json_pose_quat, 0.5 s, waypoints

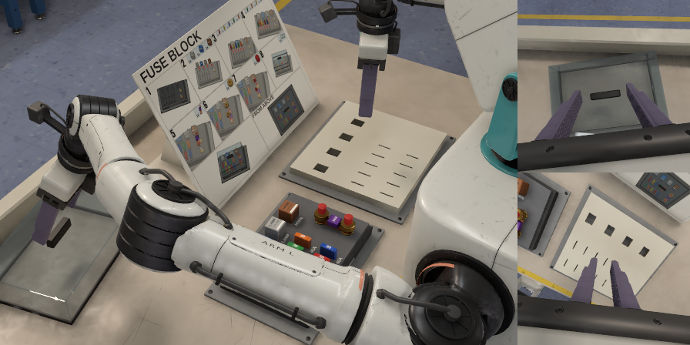R 437 -285 126, -1 1 -100, 49 -87 -1, 25. L 705 245 83, 41 14 -90, 32 -95 0, 80. Base. Camera -100 726 953, 46 -59 -66, -79 -62 0
{"right": {"position": [0.437, -0.285, 0.126], "rotation": [0.004, -0.967, -0.254, 0.002], "gripper": 0.025}, "left": {"position": [0.705, 0.245, 0.083], "rotation": [0.035, -0.963, -0.158, -0.218], "gripper": 0.080}, "base": [0.000, 0.000, 0.000]}

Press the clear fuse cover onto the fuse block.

{"right": {"position": [0.442, -0.294, 0.126], "rotation": [0.000, -0.967, -0.253, 0.000]}, "left": {"position": [0.705, 0.246, 0.084]}}
